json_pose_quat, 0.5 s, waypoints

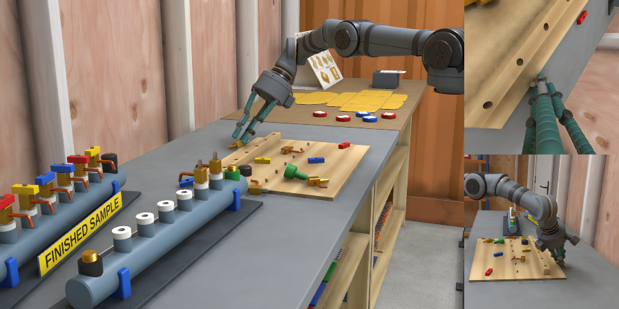R 760 -195 34, 39 48 -78, -13 87 47, 21. Base. Camera 178 1185 397, 39 -88 -27, -92 -40 -2
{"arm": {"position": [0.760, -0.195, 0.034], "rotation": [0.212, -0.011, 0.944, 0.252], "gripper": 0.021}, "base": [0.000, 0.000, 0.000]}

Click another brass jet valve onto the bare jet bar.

{"arm": {"position": [0.755, -0.182, 0.072], "rotation": [0.208, -0.031, 0.952, 0.225], "gripper": 0.000}}
